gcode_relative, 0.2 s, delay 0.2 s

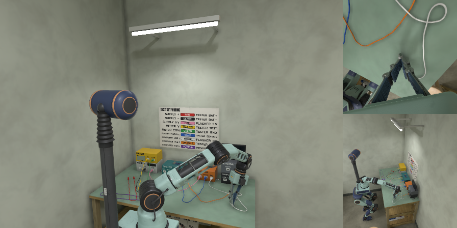R 498 -305 774, -15 23 -96, 57 -78 -27, 14. Base. Camera -753 -421 1510, 92 37 -15, 37 -93 -3

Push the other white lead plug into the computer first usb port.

G91 G1 X-3.1 Y3.9 Z-0.3 A0.3 B0.2 C0.0 S13.6
